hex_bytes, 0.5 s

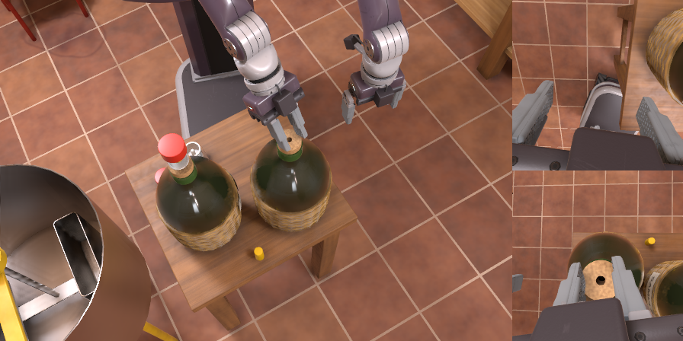R 3 871 469, 31 87 -38, -77 0 -64, 32. L 172 964 583, 0 100 0, -94 0 -34, 94. Base. Camera 1219, -7 91 42, 100 7 0

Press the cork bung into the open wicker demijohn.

7CD7FF857800800800D4F800800800800800800000800800800
